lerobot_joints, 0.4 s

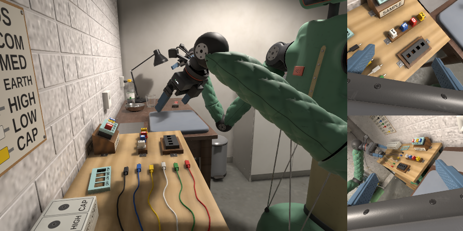R joints 19 29 34 131 -90 92 6, 584 -422 300, 64 73 -23, 63 -68 -38, 110. L joints 52 39 -37 114 -106 82 -2, 778 115 187, 33 -59 -74, -85 -53 3, 110. Torso joints 571. Base. Camera 947 764 320, -25 -94 -25, -97 26 -2
{"right_j1.pos": 18.9, "right_j2.pos": 29.1, "right_j3.pos": 34.1, "right_j4.pos": 131.3, "right_j5.pos": -89.6, "right_j6.pos": 91.8, "right_j7.pos": 6.0, "right_grip.pos": 100, "left_j1.pos": 51.9, "left_j2.pos": 38.7, "left_j3.pos": -36.6, "left_j4.pos": 114.0, "left_j5.pos": -106.3, "left_j6.pos": 81.5, "left_j7.pos": -1.6, "left_grip.pos": 100, "t1.pos": 571.2, "forward.pos": 0.0, "left.pos": 0.0, "turn_left.pos": 0.0}

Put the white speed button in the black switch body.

{"right_j1.pos": 18.9, "right_j2.pos": 29.1, "right_j3.pos": 34.1, "right_j4.pos": 131.4, "right_j5.pos": -89.5, "right_j6.pos": 91.8, "right_j7.pos": 6.1, "right_grip.pos": 100, "left_j1.pos": 55.8, "left_j2.pos": 31.8, "left_j3.pos": -44.5, "left_j4.pos": 110.5, "left_j5.pos": -112.6, "left_j6.pos": 85.2, "left_j7.pos": 1.3, "left_grip.pos": 100, "t1.pos": 571.2, "forward.pos": 0.1, "left.pos": 0.0, "turn_left.pos": 0.0}
